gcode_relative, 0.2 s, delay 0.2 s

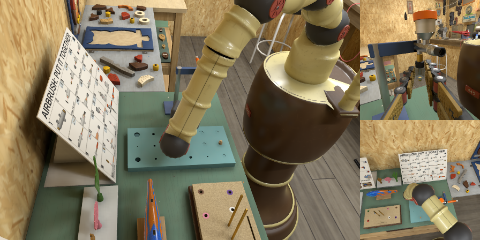R 442 65 120, -37 -93 0, -93 37 -1, 20. Base. Camera 636 855 713, -13 -72 -68, -99 9 10

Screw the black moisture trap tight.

G91 G1 X-3.4 Y-0.3 Z0.8 A0.2 B0.0 C16.3 S16.8
